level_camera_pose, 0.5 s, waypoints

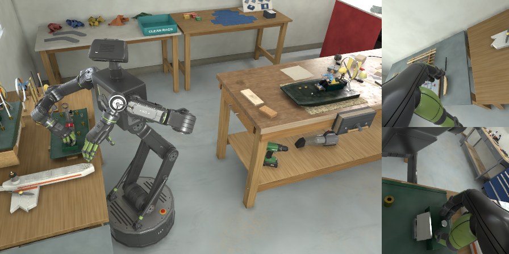R -677 1146 1297, 5 100 1, 98 -4 -21, 29, tips 15 23 124, 24 67 125, 6 67 125, -10 40 62, -22 40 55. L -362 844 910, 0 100 0, 74 0 67, 96, tips 15 12 123, 21 -106 124, 4 -106 125, -13 -107 122, -28 -104 102. Base. Camera 1231, 1 62 78, 100 -1 0
R331786574505600501598496479029t500500500i500500500m500500500r500500500l500500500 L410711478500600500574500567096t500500500i500500500m500500500r500500500l500500500 B500500500

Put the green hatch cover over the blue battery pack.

R330782574505600501598496479052t500489501i500511500m501511500r500500503l501500504 L409711478
